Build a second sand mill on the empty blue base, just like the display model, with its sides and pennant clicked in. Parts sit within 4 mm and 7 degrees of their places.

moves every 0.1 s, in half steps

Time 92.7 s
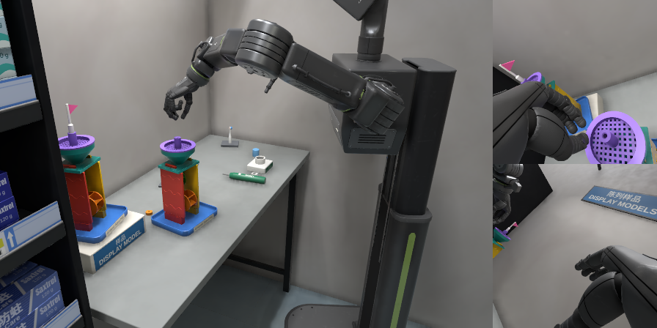C523 R516581622430565471440424476080t513490603i518589604m503590605r489590602l476588586e617614626 L458584523498600505600501507003t513466602i519452604m505450603r492466554l482467549e514529453

Lm500498501r500500501l500500501
hold
hold
hold
L503500497501500502500 B500501497
B500502489
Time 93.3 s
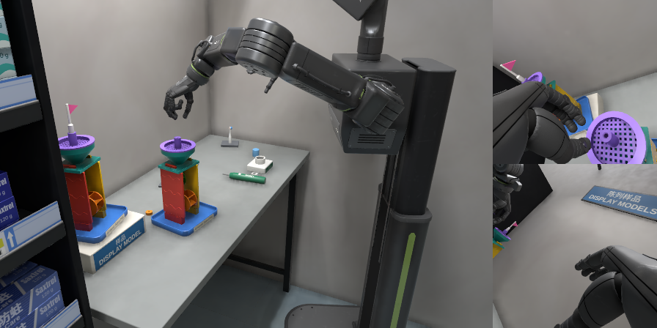C523 R516581622429565471440424476080t513490603i518589604m503590605r489590602l476588586e617614626 L458584523498600505600501507014t513474604i520448605m505447605r492466556l482467550e514528453

B500503478
B500505466
B500508454
B501509444
B501510436
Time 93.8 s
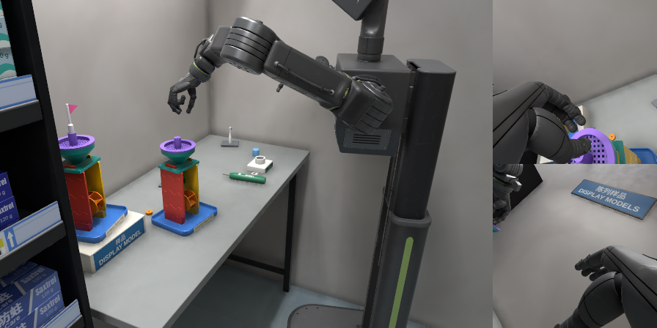C523 R530581629426565481437424484080t513490603i518589604m503590605r489590602l476588586e631614620 L459584539499600506600502493014t513474604i520448605m505447605r492466556l482467550e505528462

B501511429
B500513424
B501513420
B501513419
B501513419
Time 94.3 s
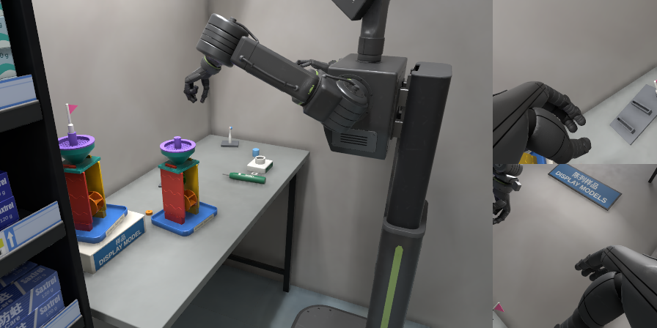C523 R560581638424565502435424502080t513490603i518589604m503590605r489590602l476588586e654614601 L467584570500600506594502466014t513474604i520448605m505447605r492466556l482467550e490528484

B500513422
B501512426
B501511433
B501509440
B500508449
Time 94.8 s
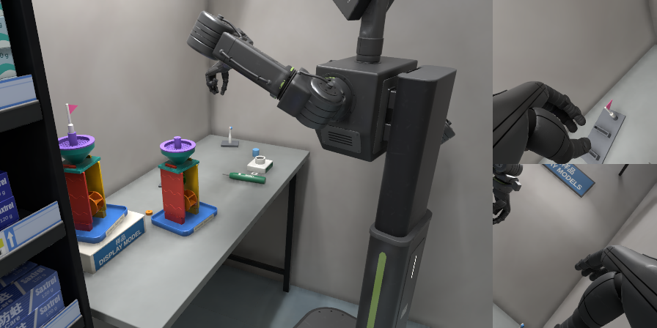C523 R589581638427565521438424518080t513490603i518589604m503590605r489590602l476588586e671614579 L482584597502600506582502443014t513474604i520448605m505447605r492466556l482467550e482528508

B500506459
B500505471
B500503483
L499498496
hold
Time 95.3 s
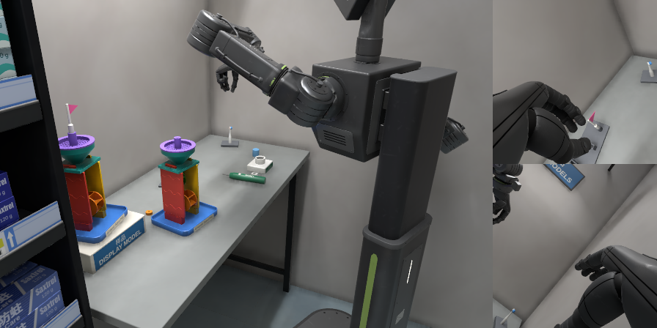C523 R600581637429565528440424524080t513490603i518589604m503590605r489590602l476588586e676614570 L489584605502600505577502436014t513474604i520448605m505447605r492466556l482467550e481528517

hold
hold
hold
L504492464506494498500
L501486438511488494500
L469484432518480491500
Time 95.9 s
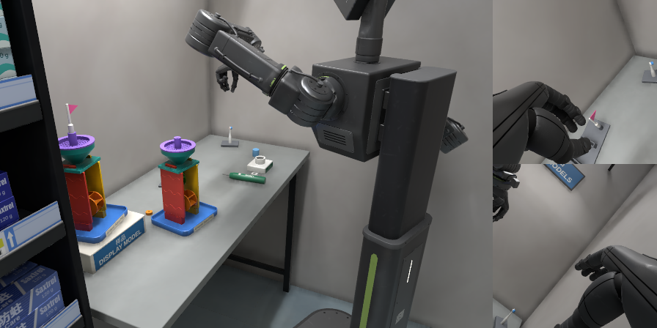C523 R600581637429565528440424524080t513490603i518589604m503590605r489590602l476588586e676614570 L489583602503600508578502438014t513474604i520448605m505447605r492466556l482467550e480528513

L431488450522476490500
L399496490524474489500e473526454
L382502526524474489500e480532486
L379510552524474491500e488536513
L382518562525474493500e490542531
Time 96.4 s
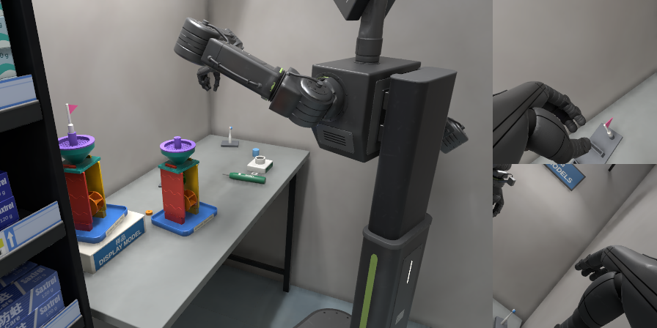C523 R599581637429565528440424524080t513490603i518589604m503590605r489590602l476588586e676614570 L471582601508597524588505453014t513474604i520447605m505447605r492466556l482467550e474533505

L391540563528474494500e492550541
L402562559528474496500
L422590549528474496500
L442612540529472498500
L464628530529472498500e495584538
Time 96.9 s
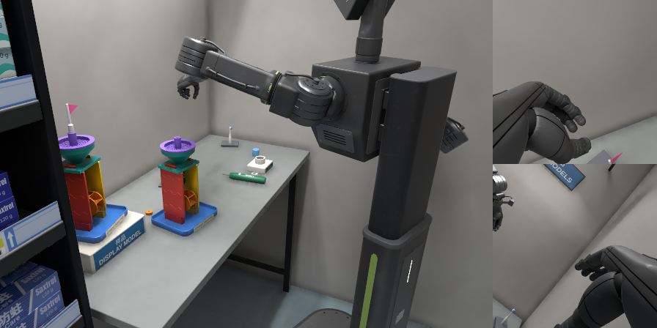C523 R600581637429565528440424524080t513490603i518589604m503590605r489590602l476588586e676614570 L452595613506590543595508471014t513474604i520447605m505447605r492466556l482467550e473545513

L480636522530472500500e498588537
L493640515528474501500e502594535
L500642511528474501500e505602532
L502638510526476501500e513606531
L503630508524478502500e519602529
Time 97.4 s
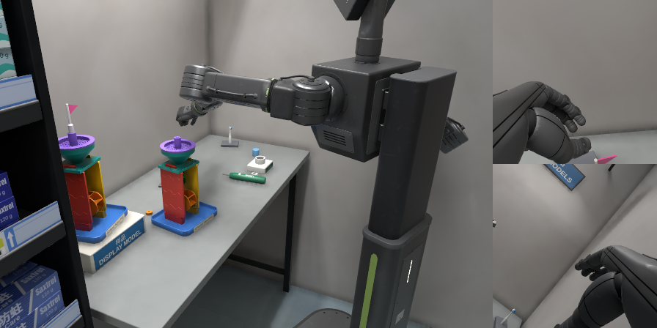C523 R600581637429565528440424524080t513490603i518589604m503590605r489590602l476588586e676614570 L449623618496581559599511491014t513474604i520447605m505447605r492466556l482467550e473564519

L502606506518484502500
L503582503511490502500
L503548501
hold
hold
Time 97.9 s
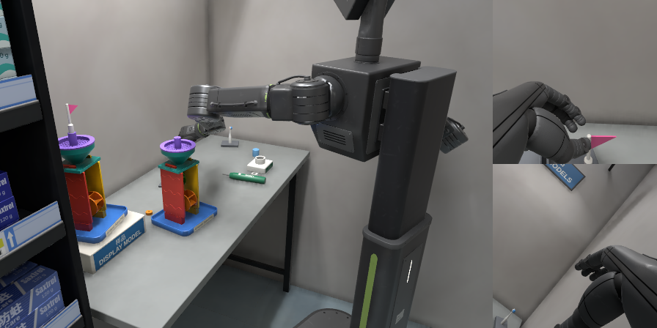C523 R600581637429565528440424524080t513490603i518589604m503590605r489590602l476588586e676614570 L449639619491576565599512499014t513474604i520447605m505447605r492466556l482467550e476576523

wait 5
L500498500
hold
hold
hold
L501498496
hold
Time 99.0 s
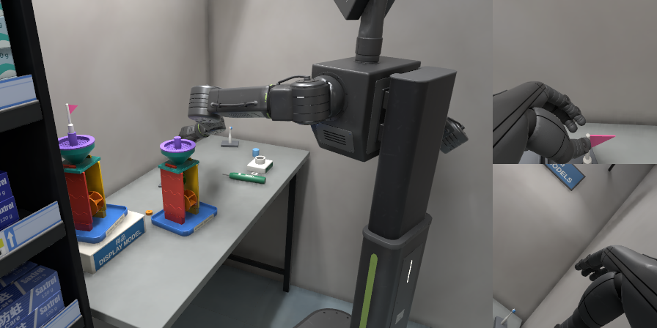C523 R600581637429565528440424524080t513490603i518589604m503590605r489590602l476588586e676614570 L449639620491576565599512499014t513474604i520447605m505447605r492466556l482467550e476576523

L499508504
L496524518
L496540529
L495544534
L496536529
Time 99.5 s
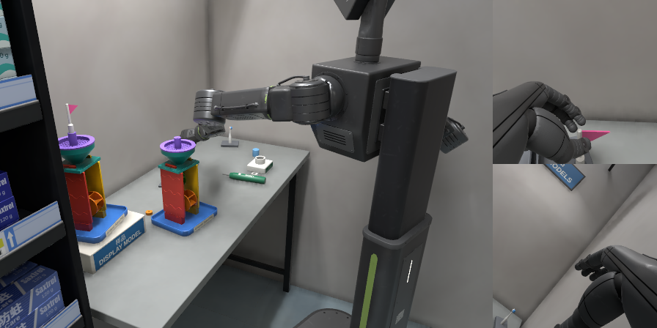C523 R600581637429565528440424524080t513490603i518589604m503590605r489590602l476588586e676614570 L449644624491576565599512499014t513474604i520447605m505447605r492466556l482467550e480581528

hold
hold
hold
Lt500496500i500504500m500504500
hold
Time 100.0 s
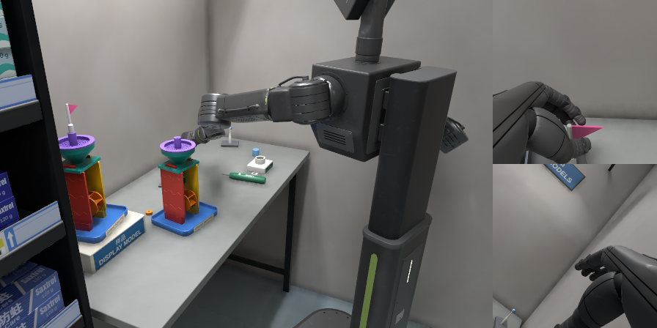C523 R600581637429565528440424524080t513490603i518589604m503590605r489590602l476588586e676614570 L448647626491576565599512499013t513474604i520448605m505448605r492466556l482467550e483583531

Li500505500m500505500
Lt500497500i500505500m500505500
Lt500497500i500505500m500505500
Lt500497500i500505500m500505500
Lt500497500i500504500m500504500
